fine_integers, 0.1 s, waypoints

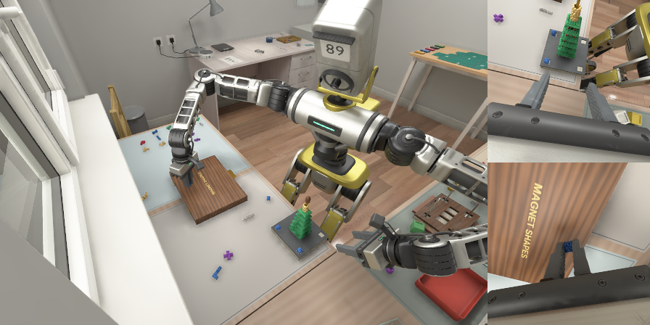R 439 -336 81, 0 0 -100, 94 33 0, 13. L 306 233 157, -14 -69 -71, -98 20 0, 60. Base. Camera 763 273 759, -54 -52 -66, -69 72 0
43931,-33622,8064,18194,25577,-5,1340,30649,23339,15712,15581,-19064,6426,5993,0,0,0

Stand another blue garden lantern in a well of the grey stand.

41597,-28753,9064,16366,26784,-2,823,30633,23262,15677,15658,-18940,6519,5993,-39,-4,5
